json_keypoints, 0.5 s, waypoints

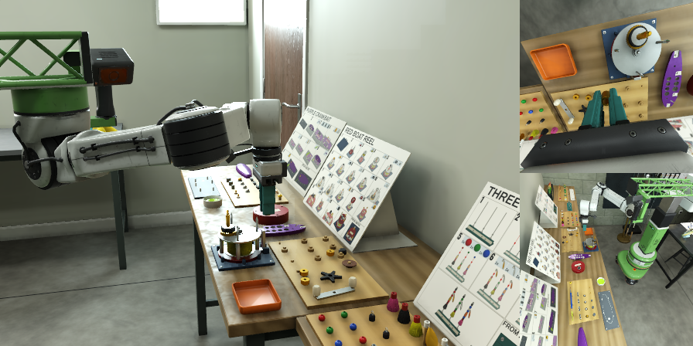R 781 -25 159, 1 0 -100, 13 99 0, 15. Base. Camera 372 -1070 564, 34 90 -27, 94 -35 -1
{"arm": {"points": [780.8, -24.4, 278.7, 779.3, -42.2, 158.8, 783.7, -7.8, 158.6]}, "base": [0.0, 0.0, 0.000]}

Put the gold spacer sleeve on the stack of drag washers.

{"arm": {"points": [708.4, 65.3, 275.8, 707.0, 55.4, 155.8, 709.6, 75.2, 155.8]}, "base": [-0.1, 0.0, 0.000]}
